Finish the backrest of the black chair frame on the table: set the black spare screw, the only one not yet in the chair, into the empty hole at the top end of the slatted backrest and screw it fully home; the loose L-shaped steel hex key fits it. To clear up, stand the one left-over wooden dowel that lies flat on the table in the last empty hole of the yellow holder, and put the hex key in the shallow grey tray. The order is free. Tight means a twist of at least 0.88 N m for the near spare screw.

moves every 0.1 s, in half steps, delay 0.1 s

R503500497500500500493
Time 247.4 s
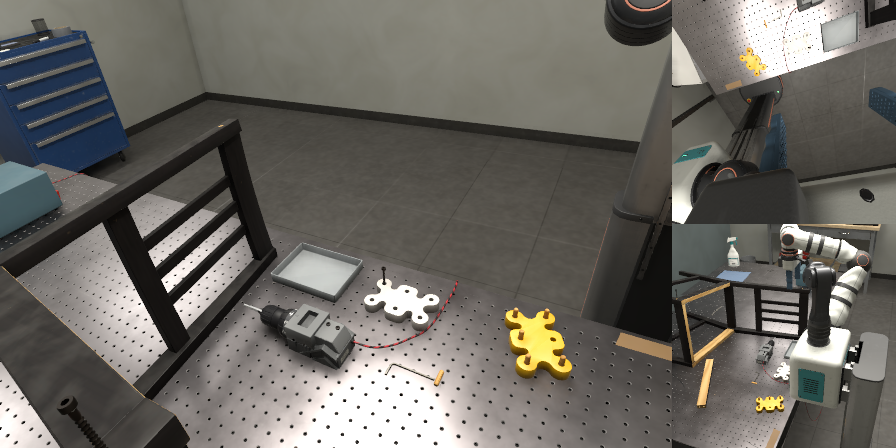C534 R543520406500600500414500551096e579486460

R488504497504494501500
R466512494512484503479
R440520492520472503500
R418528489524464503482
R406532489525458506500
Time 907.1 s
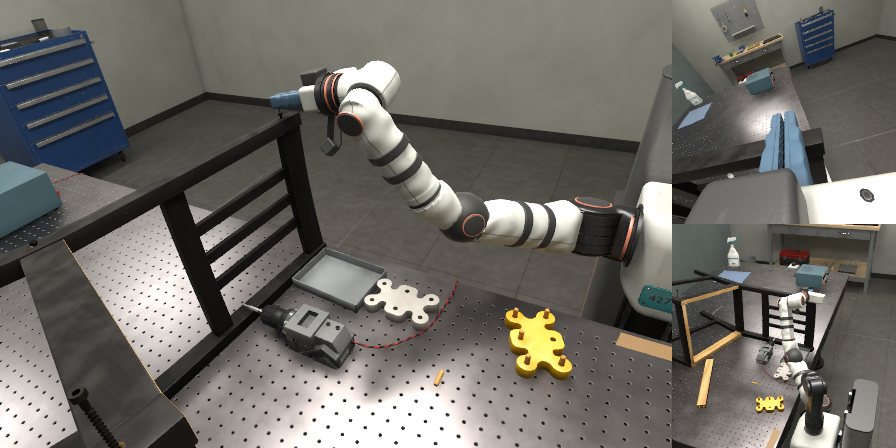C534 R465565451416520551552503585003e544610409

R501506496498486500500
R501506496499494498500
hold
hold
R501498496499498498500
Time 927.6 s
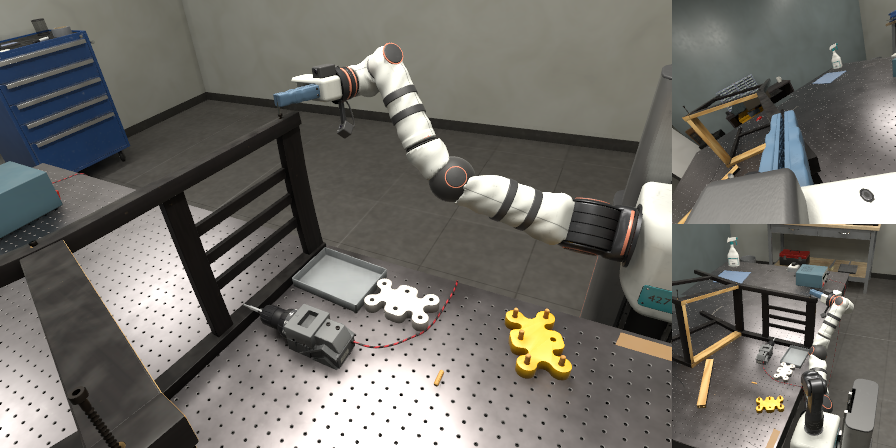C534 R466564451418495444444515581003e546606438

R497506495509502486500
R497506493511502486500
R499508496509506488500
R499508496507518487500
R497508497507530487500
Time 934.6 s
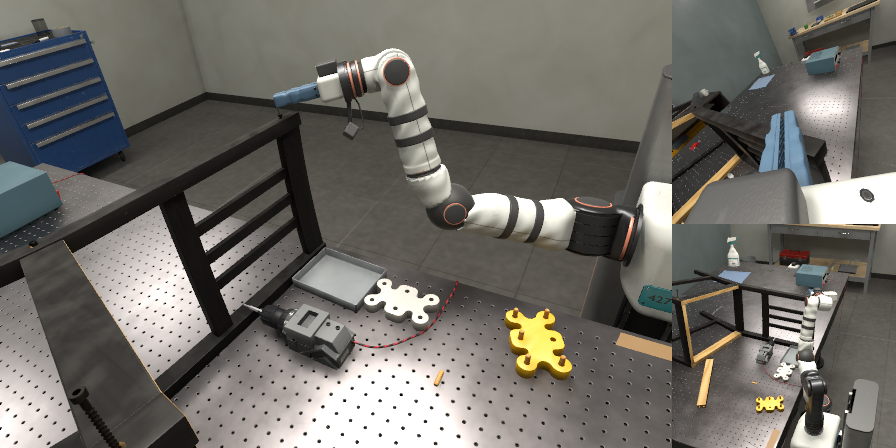C534 R465564451402517506508509599003e542612423

R498510500509582488500
R498510500507570489500
R500510500504556491500
R500510500504550491500
R500508498504536493500
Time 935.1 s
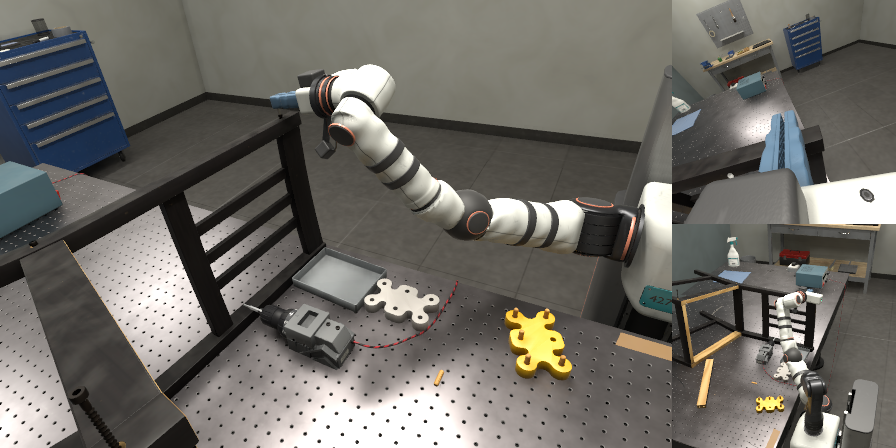C534 R465564451427520565567500574003e545607408

hold
R500508498496492499500
R500508498494474501500
R500508498494466501500
R500508498496468501500
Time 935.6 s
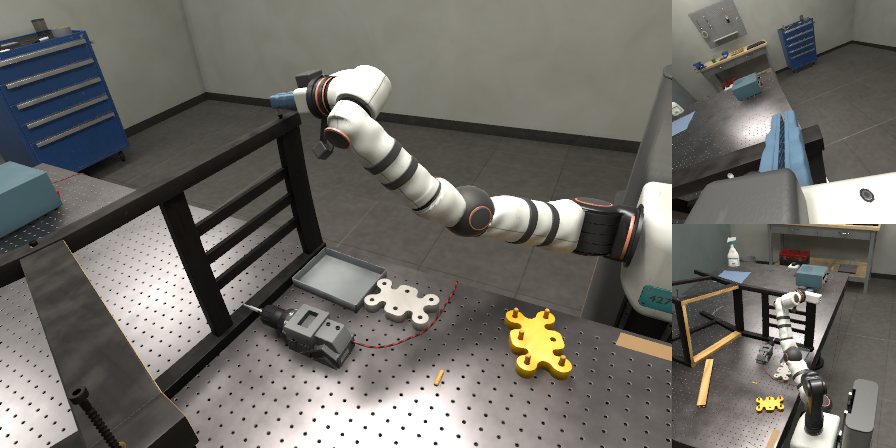C534 R465564451422521559561502579003e545607408

R501506496498474501500
R501506496498478500500
R501506496499484498500
R501506496499494498500
hold
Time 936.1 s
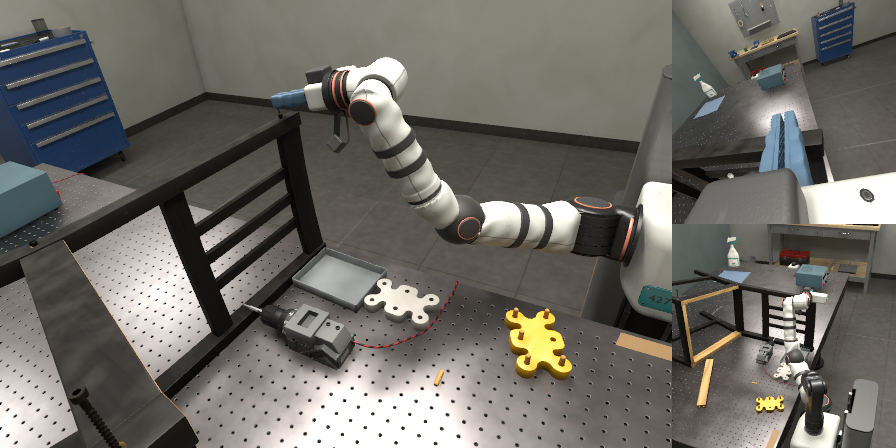C534 R465564451413519545546504589003e543611410

hold
R501498496499498498500
R499492498497490497500
R499492498493454503500
R499494496490416510500
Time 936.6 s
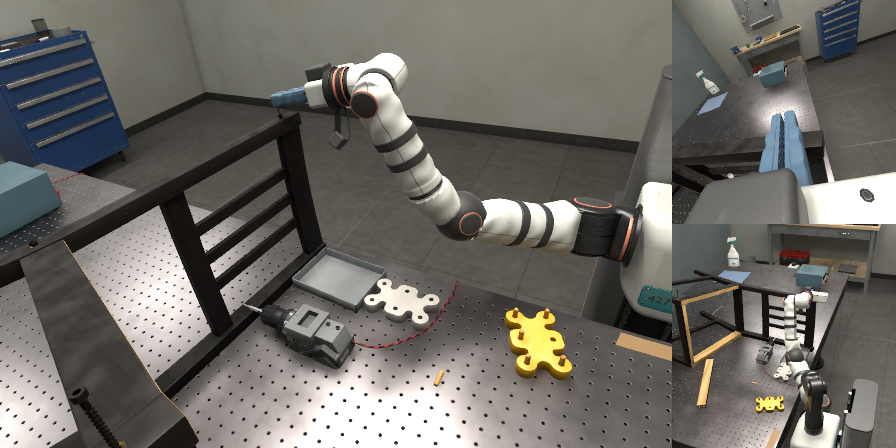C534 R465564451410522538540505592003e544609410

R501496496489406514500
R504494499491410514500
R509494498490426516500
R511494498487448520500
R508496500485462521500
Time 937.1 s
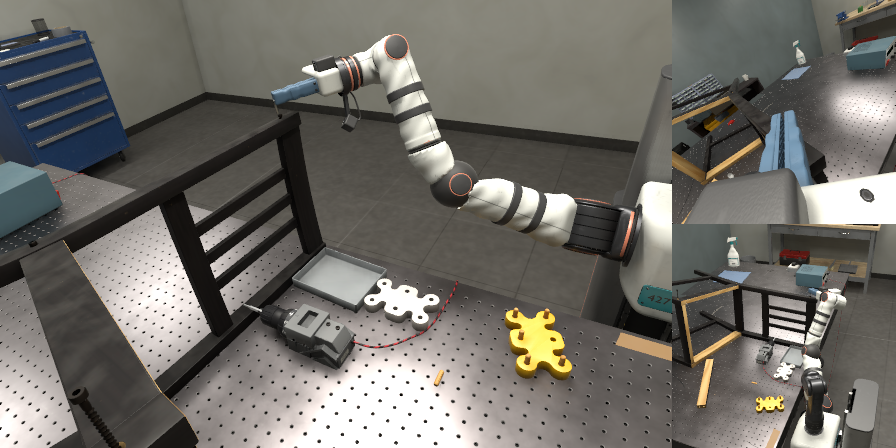C534 R465563450408509462463514592003e545604429

R506500501485464519500
R505502505485464519500
R506500501488474516500
R507504497496492507500
hold
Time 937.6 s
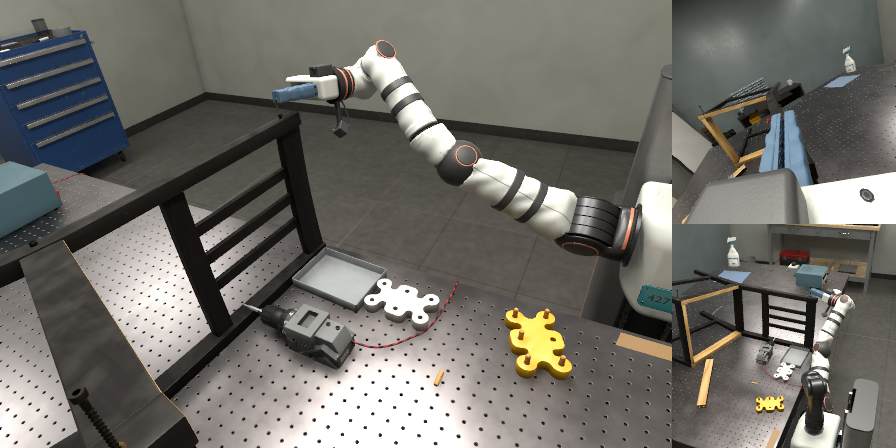C534 R466563451423489438437515576003e549601440

R504502493
R505500497
hold
hold
R501504496500504500500
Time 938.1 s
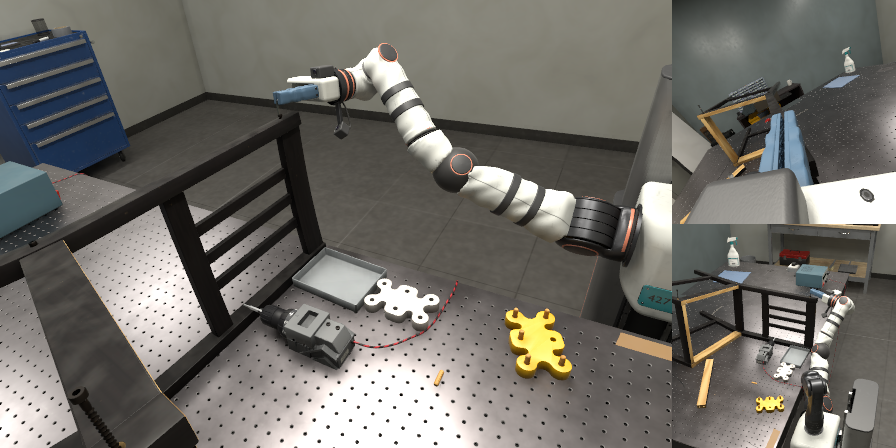C534 R466563451422489438437515576003e548602440

R503504497500506500500
R505504497502506499500
R504504499502504499500
R504504499503504497500
R504504499503504495500
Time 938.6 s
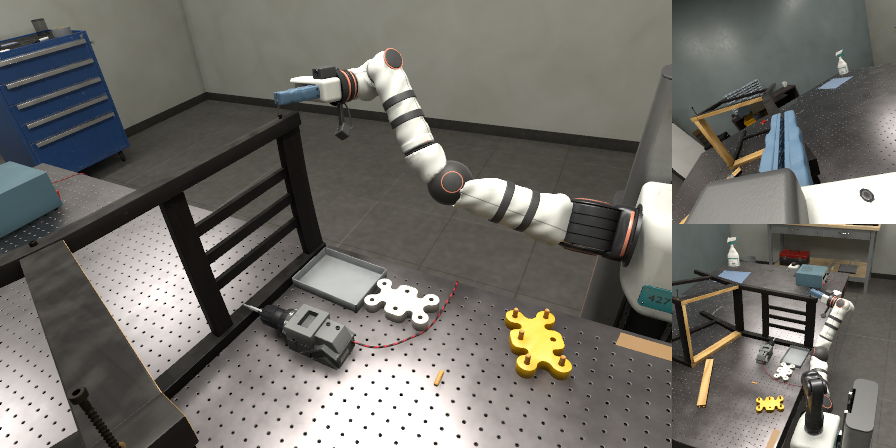C534 R467563451419490442441515579003e545609440

R503504497504504493500
R501504496506504493500
hold
hold
hold
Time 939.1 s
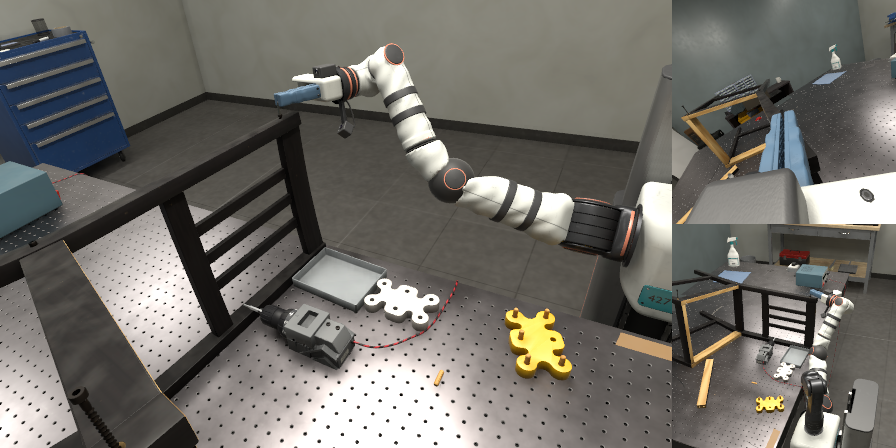C534 R466564451417495444444515581003e546607438

R499504496504500491500
R497506495509500486500
R497506493511502486500
R499506494509508486500
R497508495507518487500
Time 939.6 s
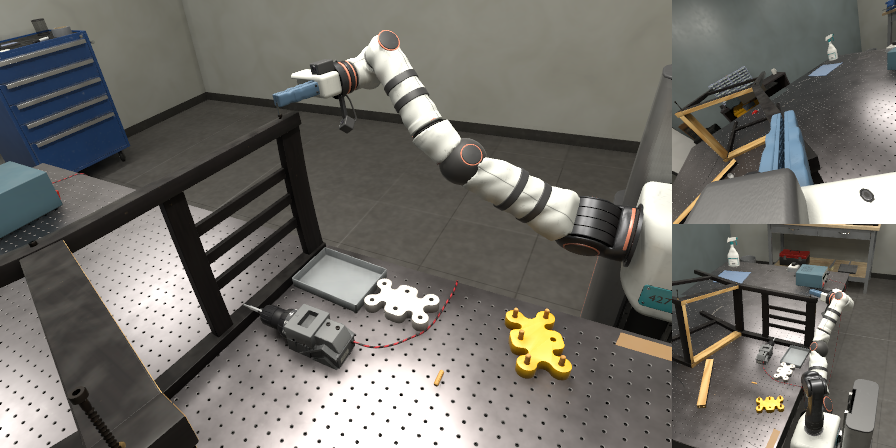C534 R466564450416506446447515584003e550596436

R497508495507528487500
R497508497509542490500
R499508496508552492500
R499508496508558492500
R497508497509568490500
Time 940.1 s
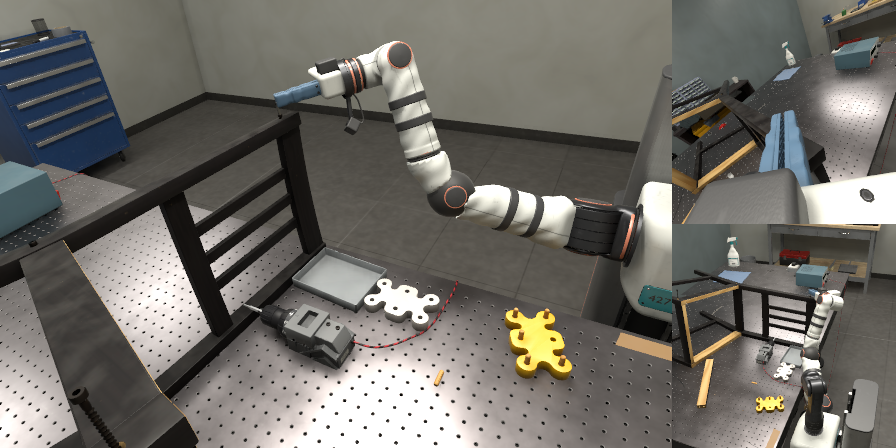C534 R465564450402515485486512598003e542611427

R496510499509580488500
R498510500509584488500
R498510500509582488500
R498510500507570487500
R498510500507558489500
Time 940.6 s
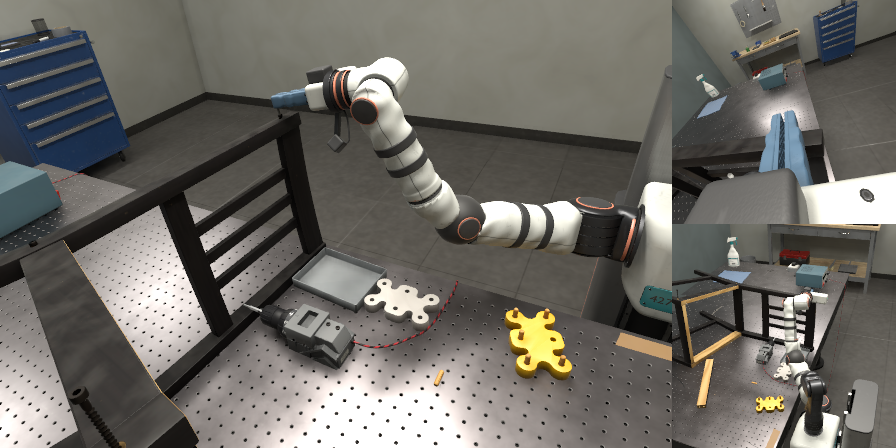C534 R465564451418520554556502583003e544609409

R500510500504552491500
R500508498501534494500
hold
R500508498497492497500
R500508498496476499500
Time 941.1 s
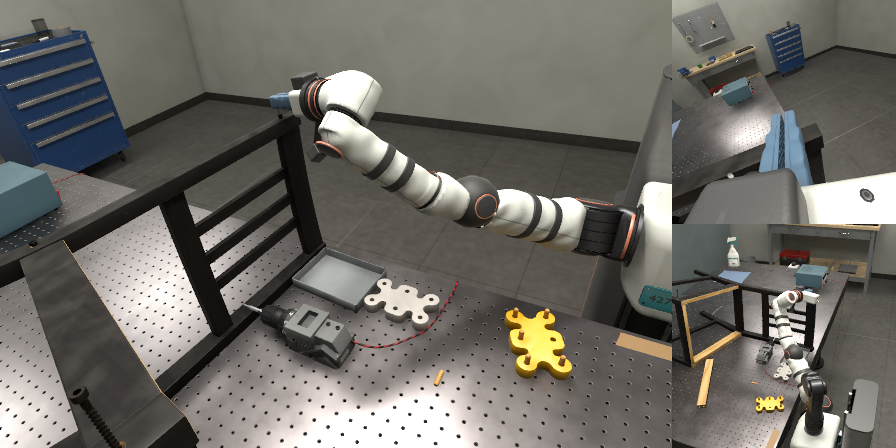C534 R465564451433520571573499569003e547601408

R500508498496468501500
R500508498496468501500
R501506496496472501500
R501506496496476499500
R501506496498486500500
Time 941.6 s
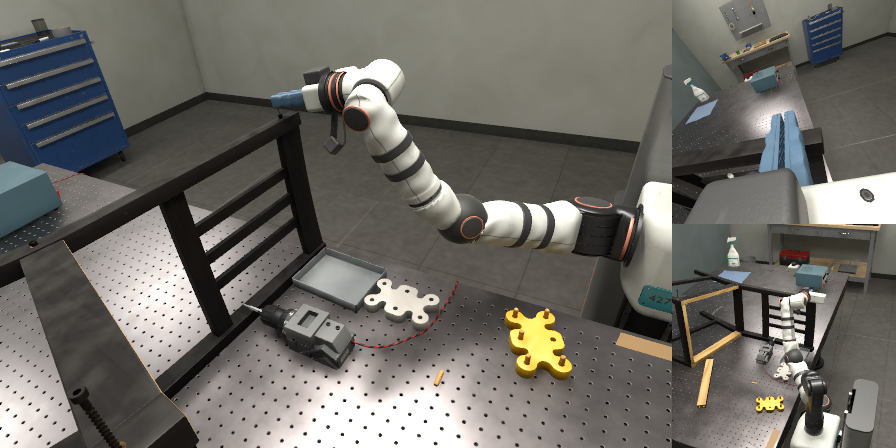C534 R465564451414520546548503588003e543610410

hold
hold
hold
R501504496499498498519
hold
R501504496499500498500
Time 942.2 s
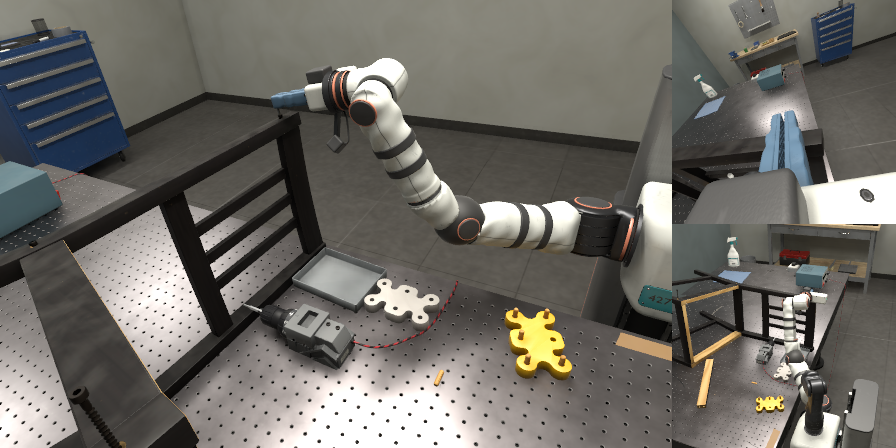C534 R465564451413519545546504589003e543611410

hold
R502498499
R502498499
R501500496
hold
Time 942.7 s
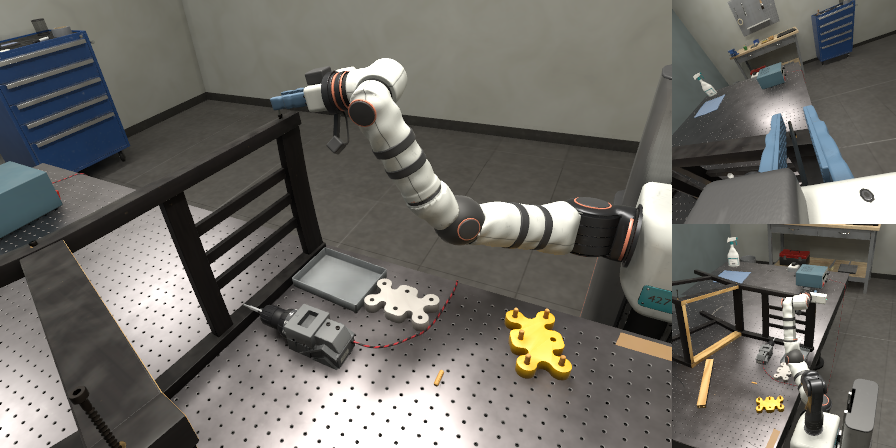C534 R465565450413520545546504589025e543611410

R500498498
hold
hold
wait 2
R504498501
hold
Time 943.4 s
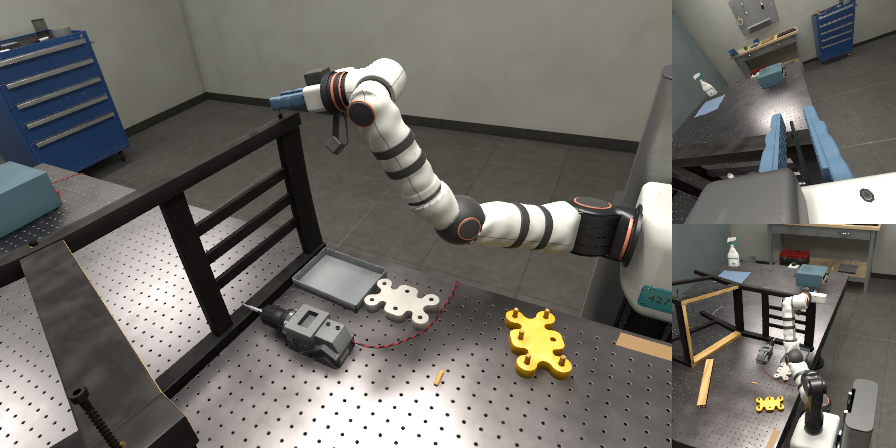C534 R465565450413520545546504589025e543610410

hold
R502498500
hold
hold
R500502500503500505500
R500504500506500510500
